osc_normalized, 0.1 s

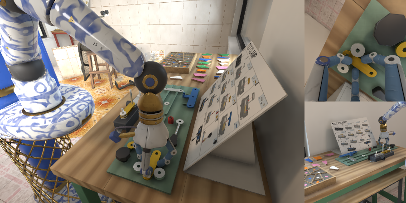R 580 -103 861, 2 -19 -98, -10 98 -19, 26, tips 0 -17 133, 21 11 132, -20 11 133. Base. Camera 704 -356 1246, -34 79 -52, 93 36 -6

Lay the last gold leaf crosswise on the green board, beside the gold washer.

[0.000, 0.000, 0.000, 0.000, 0.000, 0.000, 0.65, 0.000, 0.007, 0.000, 0.000, 0.000, 0.000, 0.000, 0.000, 0.000, 0.000, 0.000, 0.000]
